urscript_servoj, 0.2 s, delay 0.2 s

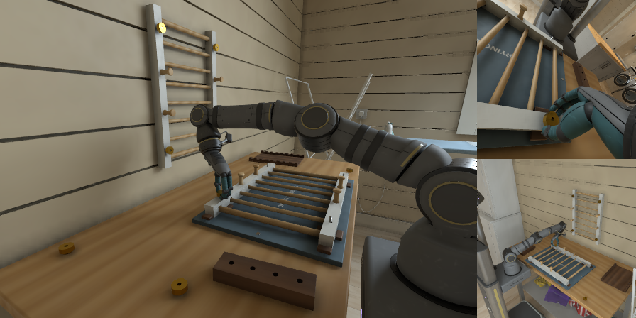R joints 20 65 40 35 -19 111 -142, 538 -45 60, 11 -8 -99, -82 56 -13, 26, tips 13 20 105, 20 58 105, 5 59 105. Torso joints 494. Base. Camera 216 474 309, 45 -86 -24, -89 -46 0
servoj([0.3547, 1.1430, 0.7020, 0.6065, -0.3271, 1.9320, -2.4739])
rq_move(173)
set_thumb([0.013, 0.020, 0.105])
set_index([0.020, 0.058, 0.105])
set_middle([0.005, 0.059, 0.105])
set_torso([0.494])
set_base([0.000, 0.000, 0.0000])

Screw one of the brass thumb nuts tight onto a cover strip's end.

servoj([0.4550, 1.0645, 0.7164, 0.7761, -0.2170, 1.7744, -2.2232])
rq_move(232)
set_thumb([0.013, 0.022, 0.104])
set_index([0.020, 0.052, 0.105])
set_middle([0.005, 0.052, 0.105])
